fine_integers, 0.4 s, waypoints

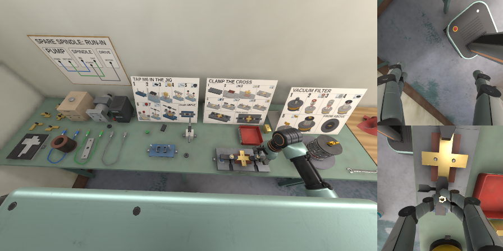R 354 -371 940, 0 -1 -100, 99 11 0, 1, tips 0 -9 145, 12 8 146, -12 9 147. L 108 330 832, 0 0 -100, -64 -77 0, 126, tips 0 75 145, 12 -74 147, -12 -74 147. Base. Camera 120 2 1609, 54 2 -84, 3 -100 0
35436,-37101,93969,20934,23383,-85,55,0,-896,14530,1152,797,14624,-1151,941,14667,10823,32997,83229,29518,-10737,-9,12610,0,7512,14546,1152,-7407,14654,-1152,-7407,14654,0,0,0

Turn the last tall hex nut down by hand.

35549,-36922,94000,28819,12392,-72,0,0,7,14114,1151,167,14346,-1152,198,14332,10816,32933,83254,29518,-10737,-13,12610,0,7516,14543,1152,-7410,14652,-1152,-7410,14652,5,60,-5
